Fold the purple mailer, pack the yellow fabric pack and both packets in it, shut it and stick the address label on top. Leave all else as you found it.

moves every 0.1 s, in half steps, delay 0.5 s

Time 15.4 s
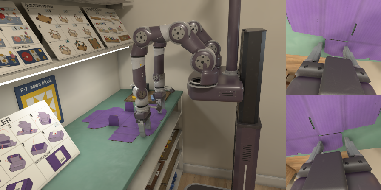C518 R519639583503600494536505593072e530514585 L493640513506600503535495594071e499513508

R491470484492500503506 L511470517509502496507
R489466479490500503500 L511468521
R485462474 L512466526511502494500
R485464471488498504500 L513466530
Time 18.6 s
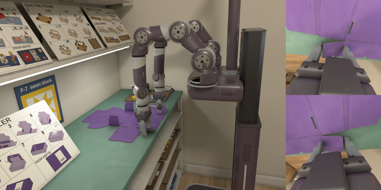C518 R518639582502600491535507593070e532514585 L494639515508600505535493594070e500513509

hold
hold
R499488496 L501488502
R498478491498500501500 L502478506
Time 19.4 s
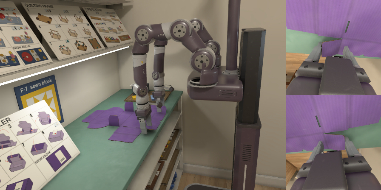C518 R518636581502599490535509593070e533511585 L494636516508599507534491593070e502510508

R493470475494502502500 L511472524506500498500
R491476472492500503490 L512476529508500497490e509484508
R491484469490500503500 L513484530509498496500
R488492469490500503491 L514492532509498496491
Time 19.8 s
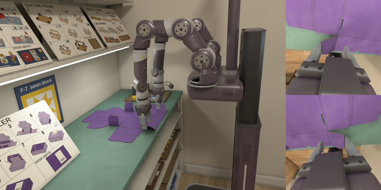C518 R516629578500599488535511593070e536506583 L495630519508599509534489593070e505504508

R490500467490500503500 L513500533510500497500
R488506469491500504490 L513504533510500497490
R491512472492500503500 L512512526510500497500
R495518476492500503492 L510518523509500496492
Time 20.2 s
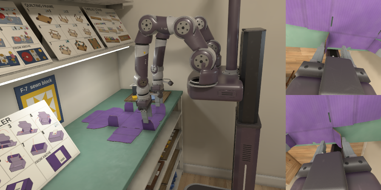C518 R514624572498598482535517592054e538502581 L497625524511598514533483593054e507501510

R494520479488502504500 L507518520510500497500
R494518482486502505497 L509516518512500496497
R495520484491500504500 L509520518
R495522484 L509524518504500499500
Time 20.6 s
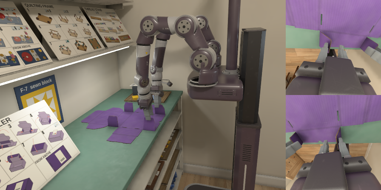C518 R512626566496597477535523591035e539505578 L500626531513597520533477592035e509503511

R496522485 L507524515
R497520490 L504520509
R501518494 L504514505
R503512498 L502508503
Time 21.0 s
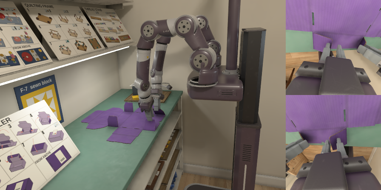C518 R510630562494595470535530589024e539511579 L501631535515595527532470590024e509509512

R502506499 L501504502
L501500502
R503500500
hold
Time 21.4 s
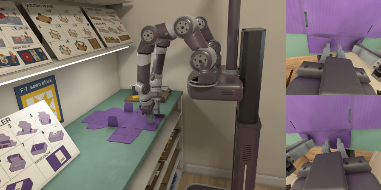C518 R509634559493595470534531589025e538515577 L502635537515595527532469590024e509513514

R503496500 L500494497
R504476505 L496476485
R506456508 L492456473
R504444509 L492446466
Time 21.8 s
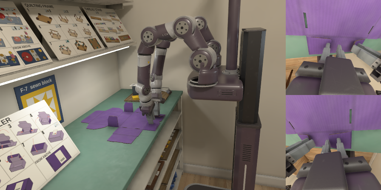C518 R509635559493595469534531589024e538516577 L502636537515595527532469590024e509514514

R506446511501494502514 L488442469501506502512
R507456515504468509500 L470436490504536512500
R509468518511436517514 L449436519507570522517
R510474523514420522500 L437462553509590528500
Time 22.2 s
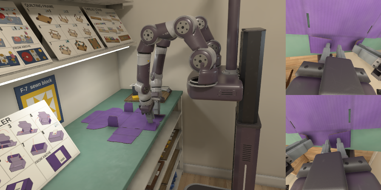C518 R510631560493595469534531589024e539512578 L501631534515595527532469590024e509509511

R510476523516416521514 L437494579509598531512
R511478524516416521500 L444520591510598533500
R511480524515416519514 L454534591512594531511
R514490525515416516500 L472552579509588528500
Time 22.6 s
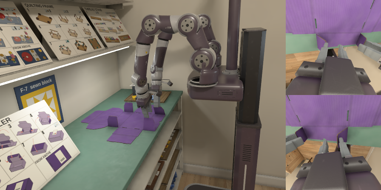C518 R511622563494596472512529595052e543503579 L494618533514595527555470578050e511499507

R514502525515414513514 L487562563508582527507
R510514523515414513500 L496560548507568522500
R508520517514422512500 L501550534506554518500
R506514508509450508500 L502530519506532511500
